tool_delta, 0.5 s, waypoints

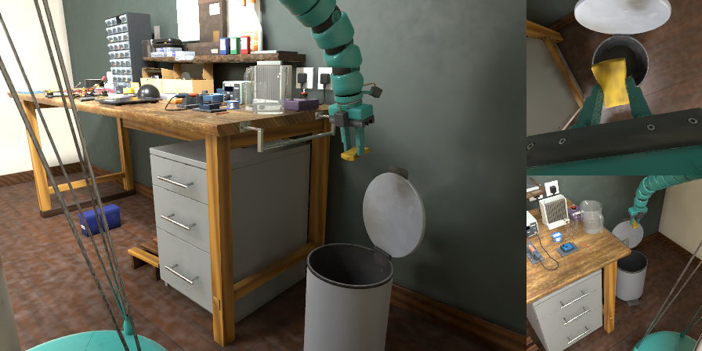R 243 208 969, 20 97 15, 59 0 -80, 33. Camera 892, 0 28 96, 100 0 0

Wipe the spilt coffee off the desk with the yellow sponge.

R492500527500500500499
